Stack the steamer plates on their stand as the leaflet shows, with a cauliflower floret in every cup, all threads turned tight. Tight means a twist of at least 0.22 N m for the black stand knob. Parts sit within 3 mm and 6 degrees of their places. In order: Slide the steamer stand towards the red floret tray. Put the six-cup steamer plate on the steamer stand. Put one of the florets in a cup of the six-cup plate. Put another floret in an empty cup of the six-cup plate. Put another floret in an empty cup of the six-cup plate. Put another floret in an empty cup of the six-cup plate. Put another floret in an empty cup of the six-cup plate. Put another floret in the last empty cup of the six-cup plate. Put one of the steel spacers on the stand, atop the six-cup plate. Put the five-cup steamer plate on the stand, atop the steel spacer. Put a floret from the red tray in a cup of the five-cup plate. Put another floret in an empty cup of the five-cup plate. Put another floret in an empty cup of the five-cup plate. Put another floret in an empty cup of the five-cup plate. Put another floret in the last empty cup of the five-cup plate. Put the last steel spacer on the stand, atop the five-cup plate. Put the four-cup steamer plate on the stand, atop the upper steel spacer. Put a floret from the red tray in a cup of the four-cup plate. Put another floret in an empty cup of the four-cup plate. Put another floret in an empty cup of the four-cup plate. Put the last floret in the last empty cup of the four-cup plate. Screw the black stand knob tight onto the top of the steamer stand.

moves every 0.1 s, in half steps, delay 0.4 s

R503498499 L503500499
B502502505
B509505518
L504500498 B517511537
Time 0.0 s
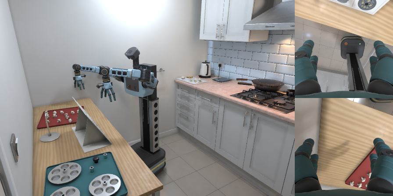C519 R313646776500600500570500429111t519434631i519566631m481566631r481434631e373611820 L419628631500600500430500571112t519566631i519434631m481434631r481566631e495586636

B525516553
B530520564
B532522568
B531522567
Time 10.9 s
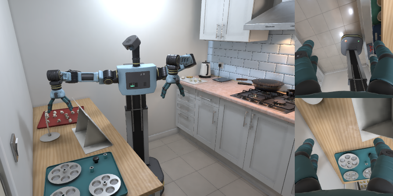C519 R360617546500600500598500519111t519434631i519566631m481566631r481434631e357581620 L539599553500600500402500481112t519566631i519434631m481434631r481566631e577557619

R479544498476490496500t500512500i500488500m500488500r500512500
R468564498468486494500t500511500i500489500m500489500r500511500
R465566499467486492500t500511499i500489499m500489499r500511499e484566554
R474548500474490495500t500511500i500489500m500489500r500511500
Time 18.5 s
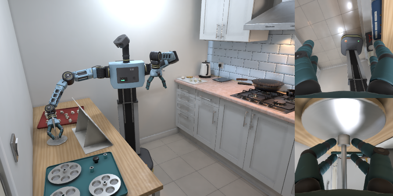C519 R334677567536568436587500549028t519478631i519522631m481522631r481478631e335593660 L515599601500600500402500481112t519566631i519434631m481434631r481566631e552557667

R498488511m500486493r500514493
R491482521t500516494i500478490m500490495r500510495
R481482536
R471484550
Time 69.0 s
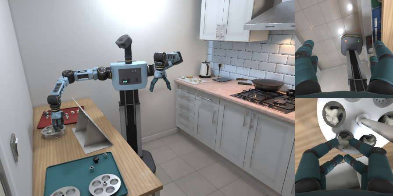C519 R332670586500600500488500599019t519482631i519518631m481507628r481491628e336589658 L522599587500600500402500480112t519566631i519434631m481434631r481566631e559557654

Rt500497500i500503500m500512503r500490503
Rm500510502r500492502
R501494503m500507502r500494502
R502476504m500504501
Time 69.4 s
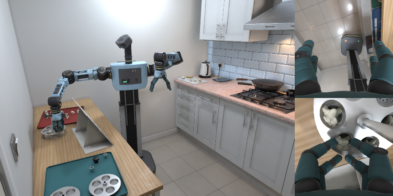C519 R333672586500600500488500599026t519478631i519521631m481511628r481487628e337590657 L522599588500600500402500480112t519566631i519434631m481434631r481566631e559556654

R502452508500502500500
R502430530500506500500
R499418562500512500500t500499500i500501500m500502500r500498500
R496416603500520500500e489430599
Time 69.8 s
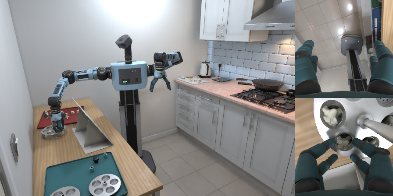C519 R332672586500600500488500599031t519476631i519524631m481522631r481478631e337590657 L522599587500600500402500480112t519566631i519434631m481434631r481566631e559557654

R494422638500528500500e497422630
R483434662501536498500i500501500
R467450671501540498500
R442470668502544497500
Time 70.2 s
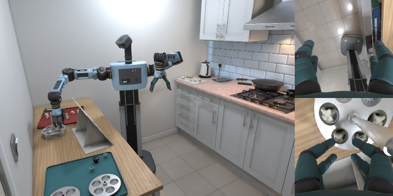C519 R332662590500600500491500600032t519476631i519524631m481524631r481476631e335585662 L522599587500600500402500480112t519566631i519434631m481434631r481566631e559556654

R419490660502546497500e537458614
R396512644503546499500
R378528632503546499500
R367540620503546499500
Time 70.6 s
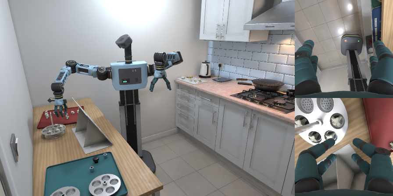C519 R330653611499600499507501600033t519475631i519525631m481525631r481475631e336573684 L522599588500600500402500480112t519566631i519434631m481434631r481566631e559556654

R360548611502544501500
R357550606502544501500e489534498
R356552603501542503500e482550488
R357552602501542503500e478560478
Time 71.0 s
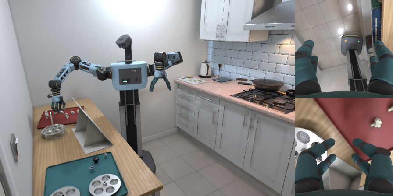C519 R313654636500600499533500594033t519475631i519525631m481525631r481475631e341567699 L522599588500600500402500480112t519566631i519434631m481434631r481566631e558556654

R366550596501540503500
R389540580501532503500
R417528560502524504500
R449516536
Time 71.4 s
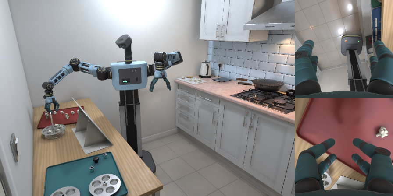C519 R291662651501600500554500584033t519475631i519525631m481525631r481475631e340572700 L522599587500600500402500480112t519566631i519434631m481434631r481566631e558556654

R475506519502508504500
hold
hold
hold
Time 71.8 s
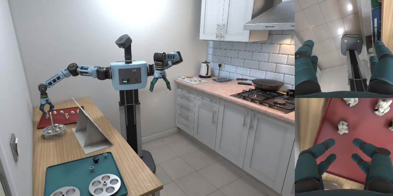C519 R274669663502600499568499573033t519475631i519525631m481525631r481475631e337581695 L522599588500600500402500480112t519566631i519434631m481434631r481566631e559556654

hold
R501522503499498502500
R502544501
R503562502
R502564501t500506500i500494500m500494500r500506500
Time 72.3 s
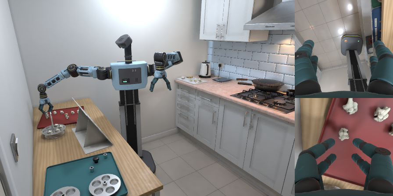C519 R272669665500600500570500572033t519475631i519525631m481525631r481475631e336583693 L522599588500600500402500480112t519566631i519434631m481434631r481566631e559556654

R502546501t500511500i500489500r500511500
Rt500506500i500493500r500505500
Rt500506500i500495500m500494500r500506500
Rt500502500i500498500m500497500r500501500
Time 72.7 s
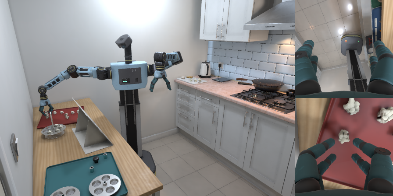C519 R272674665500600500569500572033t519475631i519525631m481525631r481475631e336586692 L522599588500600500402500480112t519566631i519434631m481434631r481566631e559556654

Rt500505498i500493498m500495498r500506498
Rt500508497i500488496m500491496r500510496
hold
R502496501m500495498
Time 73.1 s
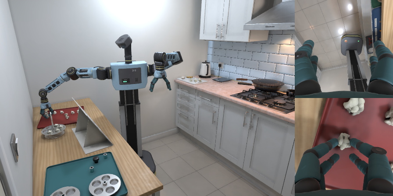C519 R272680665500600500569500572020t519482632i519519632m481519631r481483631e335589690 L522599587500600500402500480112t519566631i519434631m481434631r481566631e559556654

R503478502
R506452499500504500500r500501500
R519424479500524500500e506450523
R536406454500548500500e509436523
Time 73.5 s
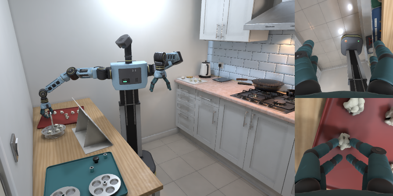C519 R272680665500600500569500572018t519484631i519518631m481511628r481491629e335589690 L522599587500600500402500480112t519566631i519434631m481434631r481566631e558556654

R555404426500576500500
R568410406498596499500
R573422395498608499500
R575432389498612499500
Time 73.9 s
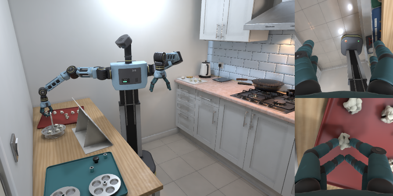C519 R272675664500600500571500570018t519484631i519518631m481509628r481493628e336585692 L522599587500600500402500480112t519566631i519434631m481434631r481566631e559556654

R571444384499614497500e501464462
R567456382499614497500e497480455
R560470379499614497500
R553482379498614499500
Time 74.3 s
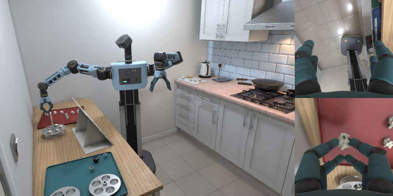C519 R281661651499600500594501533018t519484631i519518631m481509628r481493628e337574693 L522599588500600500402500480112t519566631i519434631m481434631r481566631e558556654

R545496376498614499500
R540506373497614501500
R535516372498614499500
R529526370497614501500
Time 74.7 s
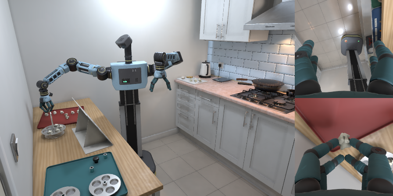C519 R291653633499600501596501473018t519484631i519518631m481509628r481493628e337569687 L522599588500600500402500480112t519566631i519434631m481434631r481566631e558556654

R526532371497614501500
R521536375497612501500
R518534391497596501500
R514528418499576502500
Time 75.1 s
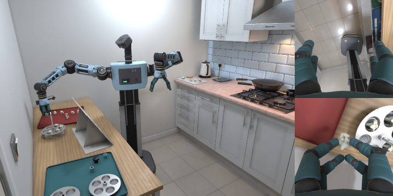C519 R297654613500600501564501423018t519484631i519518631m481509628r481493628e336573674 L522599587500600500402500480112t519566631i519434631m481434631r481566631e559556654

R510516449499548502500
hold
R503500492
hold
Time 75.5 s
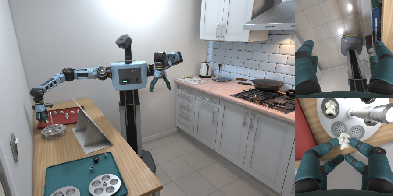C519 R301659593501600500510500400018t519484631i519518631m481509628r481493628e336587659 L522599587500600500402500480112t519566631i519434631m481434631r481566631e559556654

hold
hold
R502520504
R504542505
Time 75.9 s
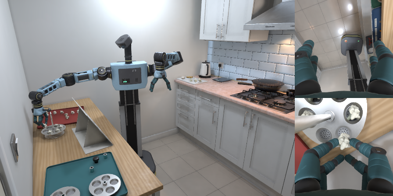C519 R302661586500600500489500401018t519484631i519518631m481509628r481493628e338593653 L522599587500600500402500480112t519566631i519434631m481434631r481566631e559556654

R504560505
R504560505500502500500t500505498i500491497
R502544504t500502499i500497499
R502524504t500499500i500501500m500501500r500499500
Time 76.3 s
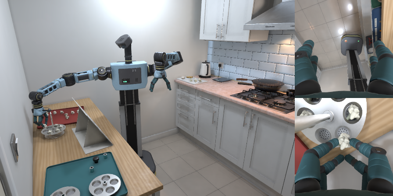C519 R302662586500600500489500401018t519484631i519518631m481509628r481493628e338593653 L522599587500600500402500480112t519566631i519434631m481434631r481566631e559556654

Rt500497500i500503500m500503500r500497500
Rt500495500i500505500m500506500r500494500
Rt500493500i500506500m500509502r500488502
Rt500496500i500503500m500509503r500488503
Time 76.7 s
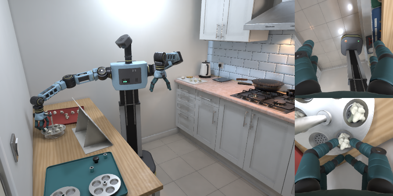C519 R302671586500600500488500401018t519483631i519518631m481509628r481493628e339597651 L522599587500600500402500480112t519566631i519434631m481434631r481566631e559556654

Rm500508503r500490503
R502494501i500499500
R502474501r500496501
R500452507t500498500i500501499m500504500r500496500
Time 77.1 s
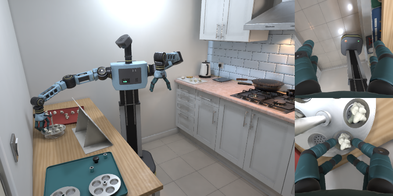C519 R302672586500600500488500401030t519477631i519524632m481516629r481486629e340597651 L522599588500600500402500480112t519566631i519434631m481434631r481566631e559556654

R492428533
R484416567500504500500t500499500i500501500
R471428608500506500500e476400590
R461448645500510500500e484390600
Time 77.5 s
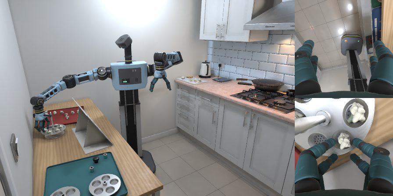C519 R302671586500600500488500401031t519476631i519524632m481522631r481478631e340597651 L522599587500600500402500480112t519566631i519434631m481434631r481566631e559556654

R454476669499510497500e495398600
R451496681499512497500e503414596
R450510683499512497500e509436588
R448516685501514498500e510454579
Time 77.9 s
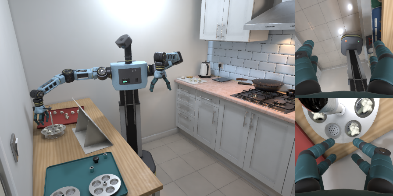C519 R299659596499600500487500401034t519475631i519525631m481525631r481475631e336587659 L522599587500600500402500480112t519566631i519434631m481434631r481566631e559556654

R449520683501514498500e510472574
R449522683501512498500
R448524682501512498500
R448526682502512501500
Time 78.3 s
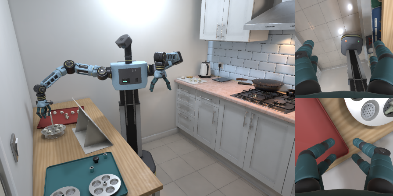C519 R291659622499600499481499402033t519475631i519525631m481525631r481475631e336572674 L522599588500600500402500480112t519566631i519434631m481434631r481566631e559556654

R449524680502512501500e505520557
R450526678502512501500e504534555
R451524674502512501500e502546552
R453524666502510501500e500554543
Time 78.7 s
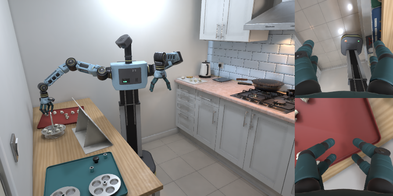C519 R283662650500600499474499403033t519475631i519525631m481525631r481475631e337568686 L522599588500600500402500480112t519566631i519434631m481434631r481566631e559556654

R462518639502508501500
R472514606502506501500
R484508564
hold
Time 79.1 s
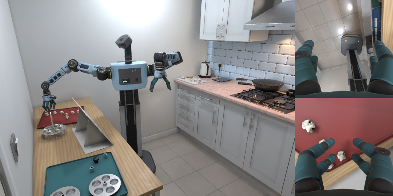C519 R274667677500600499468499405033t519475631i519525631m481525631r481475631e338572695 L522599588500600500402500480112t519566631i519434631m481434631r481566631e558557654

hold
hold
R501498503
hold
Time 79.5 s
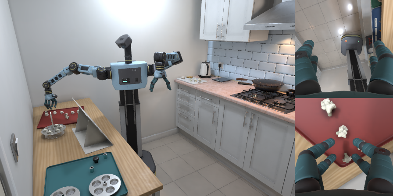C519 R270669694500600499465499406033t519475631i519525631m481525631r481475631e338579699 L522599588500600500402500480112t519566631i519434631m481434631r481566631e558556654

R501502503
R503520499500498500500
R506542499500496500500
R506560499
R503564499500496500500t500506500i500493500m500494500r500506500
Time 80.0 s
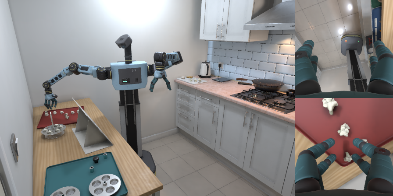C519 R270669694500600500465500406033t519475631i519525631m481525631r481475631e338580699 L522599587500600500402500480112t519566631i519434631m481434631r481566631e558556654

R502546501t500502500i500497500m500498500r500502500e499544497
R502526501t500505499i500492498m500493499r500507499e502528501
Rt500505500i500494500m500495500r500505500
Ri500495500
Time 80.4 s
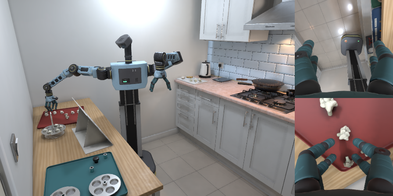C519 R270676694500600500466500406033t519475631i519525631m481525631r481475631e338583699 L522599588500600500402500480112t519566631i519434631m481434631r481566631e558556654

Rt500499500i500501500m500496500r500504500
Rt500501499i500498499m500500501r500500501
Rt500505499i500493498m500496499r500504499
Rt500508498i500488497m500492497r500508497
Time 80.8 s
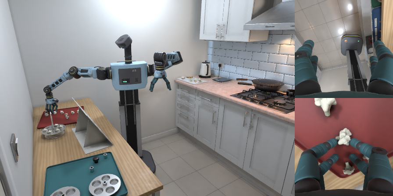C519 R270680694500600500467500406021t519481631i519518631m481518631r481482631e337589698 L522599588500600500402500480112t519566631i519434631m481434631r481566631e558557654

hold
R501494503t500508498m500494498r500506498
R501476503i500489496m500497499
R502452497
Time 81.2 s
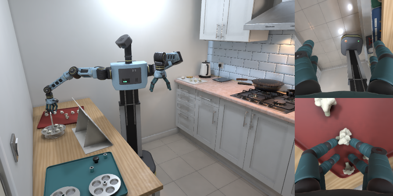C519 R270680694500600500467500406020t519481631i519518631m481515631r481485631e337589698 L522599588500600500402500480112t519566631i519434631m481434631r481566631e558556654

R513430470500494500500t500507498
R525420435500488500500
R538424393500480500500
R550436358498472499500
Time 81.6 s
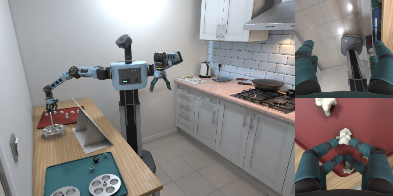C519 R270679694500600500467500406019t519482631i519518631m481509628r481492628e337589698 L522599587500600500402500480112t519566631i519434631m481434631r481566631e558556654

R555450335498468499500e503440463
R559460325498466499500e498458456
R560466321498466499500e494474448
R562474322498466499500e491488441
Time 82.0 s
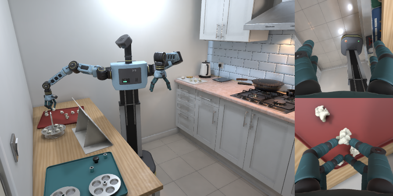C519 R273667684499600501473500404019t519482631i519517631m481508628r481492628e338577699 L522599588500600500402500480112t519566631i519434631m481434631r481566631e558556654

R560480321498466499500e487504433
R560488321498466499500e485520430
R560496321498464499500
R560502321498466499500
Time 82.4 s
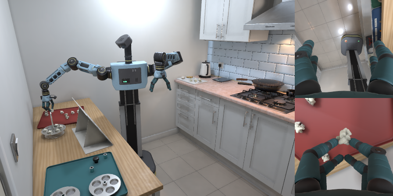C519 R281661657499600501491501400019t519482631i519517631m481508628r481492628e339568692 L522599587500600500402500480112t519566631i519434631m481434631r481566631e558556654

R559506325498466499500
R557508336497468501500
R548508364497474501500
R537506397497480501500
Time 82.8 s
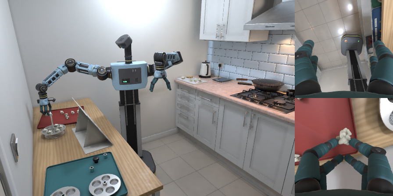C519 R290659629500600501510501400019t519482631i519517631m481508628r481492628e337569681 L522599587500600500402500480112t519566631i519434631m481434631r481566631e558556654

R523504441
R512500472
hold
R503498499
